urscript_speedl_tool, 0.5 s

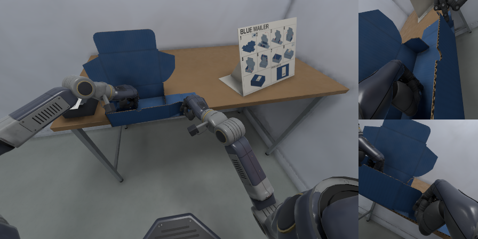R 13 409 431, -48 74 48, -22 -63 75, 0, tips 21 44 80, 17 46 124, 6 44 74, -10 40 66, -22 38 60. L -200 426 468, 4 97 23, -73 19 -66, 0, tips 21 -44 81, 17 -50 125, 6 -44 74, -10 -40 66, -22 -38 60. Base. Head -8 48. Camera 1241, 0 74 67, 100 0 0

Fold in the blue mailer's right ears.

speedl(in_tool([0.028, 0.064, 0.061, 0.52, 0.27, 0.34]), a=5) # right
rq_move(255) # right
set_thumb([0.000, 0.000, 0.000]) # right
set_index([-0.001, 0.002, 0.000]) # right
set_middle([0.000, 0.000, 0.000]) # right
set_ring([0.000, 0.000, 0.000]) # right
set_little([0.000, 0.000, 0.000]) # right
speedl(in_tool([0.000, -0.001, 0.001, 0.00, 0.00, 0.00]), a=5) # left
rq_move(255) # left
set_thumb([0.000, 0.000, 0.000]) # left
set_index([0.000, 0.000, 0.000]) # left
set_middle([0.000, 0.000, 0.000]) # left
set_ring([0.000, 0.000, 0.000]) # left
set_little([0.000, 0.000, 0.000]) # left
set_base([0.000, 0.000, 0.000])
set_head([0.00, 0.00])
